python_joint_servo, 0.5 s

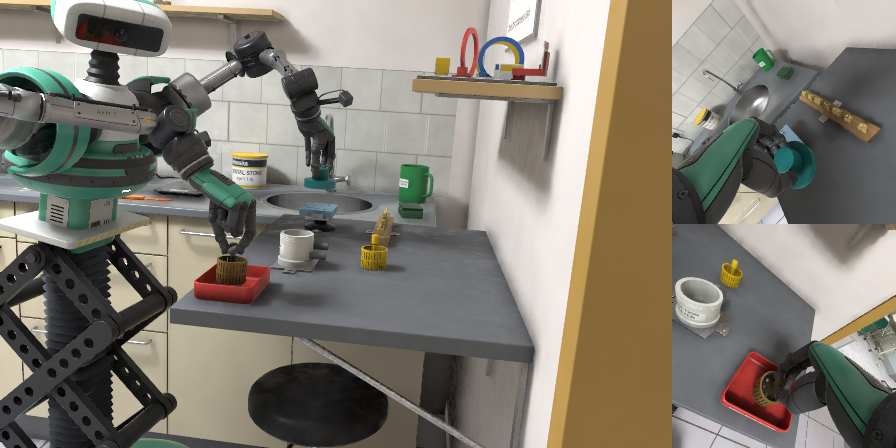R joints -43 107 51 133 66 -59 59, 453 -215 78, 1 1 -100, 99 12 1, 3, tips 15 36 124, 24 58 125, 6 50 123, -10 43 56, -22 42 51. L joints 144 38 -128 109 99 -103 138, 463 236 161, 0 0 -100, -11 -99 0, 32, tips 15 -24 124, 21 -72 125, 4 -71 126, -12 -65 122, -28 -67 109. Torso joints 240. Base. Camera 893 -1155 348, -26 94 -21, 96 28 6
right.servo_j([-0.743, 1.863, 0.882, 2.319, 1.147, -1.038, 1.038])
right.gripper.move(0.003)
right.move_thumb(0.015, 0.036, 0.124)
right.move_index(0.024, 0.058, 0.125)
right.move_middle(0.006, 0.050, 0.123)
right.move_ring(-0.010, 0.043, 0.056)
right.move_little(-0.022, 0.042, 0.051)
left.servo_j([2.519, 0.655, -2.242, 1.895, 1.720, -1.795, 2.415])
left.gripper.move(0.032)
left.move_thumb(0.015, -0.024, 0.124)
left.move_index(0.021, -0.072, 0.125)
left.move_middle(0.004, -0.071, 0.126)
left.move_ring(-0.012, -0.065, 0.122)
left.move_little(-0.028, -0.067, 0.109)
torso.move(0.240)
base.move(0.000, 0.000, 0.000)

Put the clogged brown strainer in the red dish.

right.servo_j([-0.765, 1.868, 0.861, 2.318, 1.104, -1.013, 1.062])
right.gripper.move(0.000)
right.move_thumb(0.015, 0.036, 0.123)
right.move_index(0.024, 0.057, 0.125)
right.move_middle(0.006, 0.050, 0.124)
right.move_little(-0.021, 0.041, 0.051)
left.servo_j([2.519, 0.654, -2.242, 1.894, 1.720, -1.795, 2.414])
left.gripper.move(0.017)
left.move_thumb(0.016, -0.049, 0.116)
left.move_index(0.020, -0.055, 0.121)
left.move_middle(0.005, -0.062, 0.123)
